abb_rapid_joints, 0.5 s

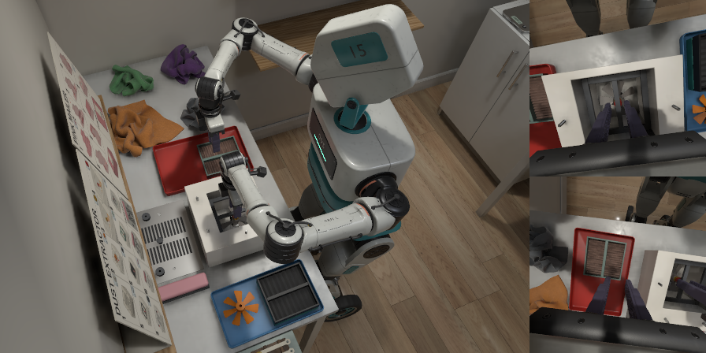R joints 99 51 -88 110 -81 96 -125, 424 -219 173, 0 1 -100, -9 100 1, 34. L joints 102 12 -105 98 -80 77 -92, 405 0 96, 0 0 -100, -9 100 0, 30. Torso joints 337. Base. Camera 541 709 1386, -17 -52 -84, -96 26 3
T_ROB_R: MoveAbsJ [99.2,50.7,-88.3,110.2,-81.1,96.0,-124.8], vmax, fine, tool0;
T_ROB_R: g_MoveTo 34.1;
T_ROB_L: MoveAbsJ [102.0,12.2,-104.7,98.1,-79.7,76.7,-91.6], vmax, fine, tool0;
T_ROB_L: g_MoveTo 30.1;
Set_torso [337.4];
Set_base [0.0,0.0,0.0];

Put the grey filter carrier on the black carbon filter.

T_ROB_L: MoveAbsJ [100.9,12.1,-105.6,98.1,-81.0,75.7,-91.3], vmax, fine, tool0;
T_ROB_L: g_MoveTo 0.1;
